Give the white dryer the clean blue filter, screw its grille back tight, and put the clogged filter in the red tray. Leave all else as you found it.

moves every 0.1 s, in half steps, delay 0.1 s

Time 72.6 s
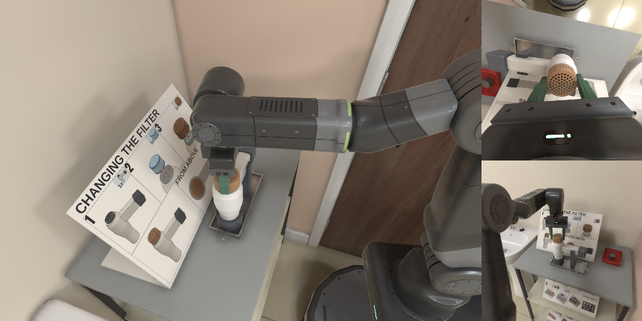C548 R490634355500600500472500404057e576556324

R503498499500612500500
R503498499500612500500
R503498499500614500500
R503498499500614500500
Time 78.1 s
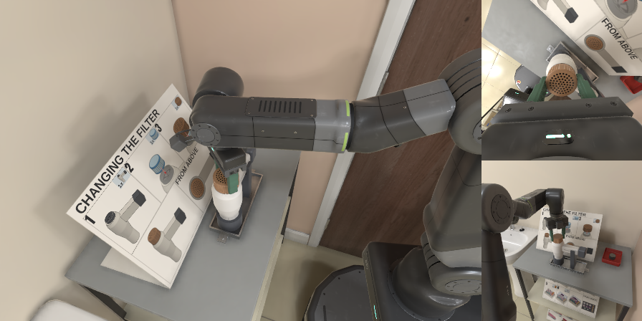C548 R490634355500600500455500589056e575556325

R504498497500506500519
hold
hold
hold
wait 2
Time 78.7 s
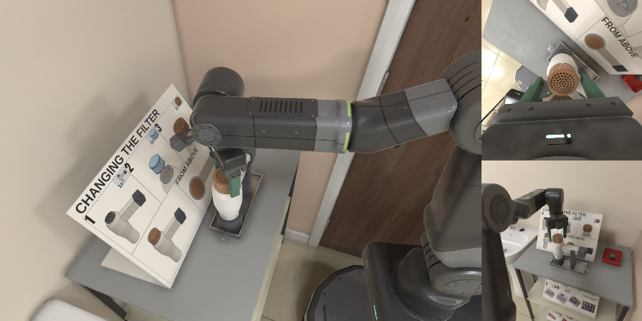C548 R490634354500600500457500590075e576556324

R502496501500500500500
R502482501
R503466499500500500535
R507444499
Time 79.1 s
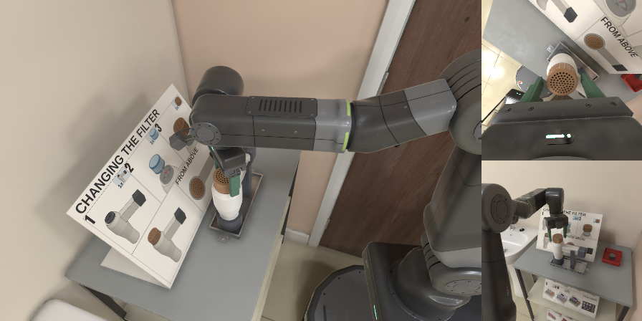C548 R490632355500600500457500590075e576556324

R512430497
R528426491
R543430487
R545442488
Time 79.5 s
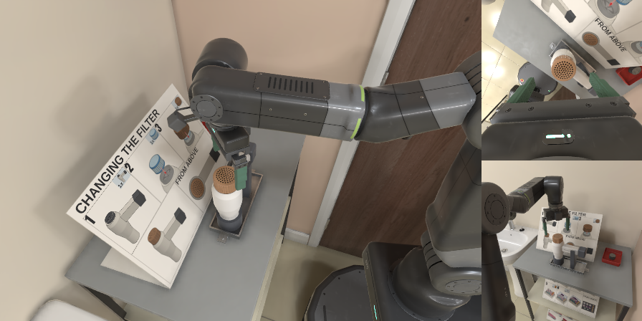C548 R494618353500600500457500590110e583553323

R540458490
R530472492
R522482495
R512492497
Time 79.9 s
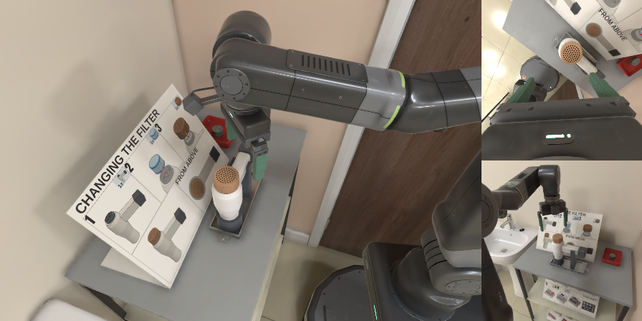C548 R501609352500600500457500590110e589552322

hold
hold
hold
hold
